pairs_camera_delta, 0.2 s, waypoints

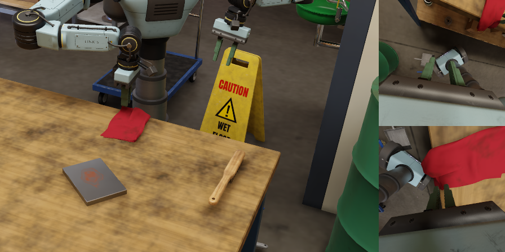R -201 -80 1742, -12 85 52, -25 48 -84, 12. L 106 -216 1784, -27 89 36, -92 -35 17, 35. Camera 885, 8 -85 -51

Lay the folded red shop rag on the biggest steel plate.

R: position x=+5 y=-7 z=-21 rotation rx=-1.1 ry=+5.9 rz=+3.6 grip=+4 | L: position x=-44 y=+13 z=+6 rotation rx=-5.4 ry=-1.7 rz=-0.9
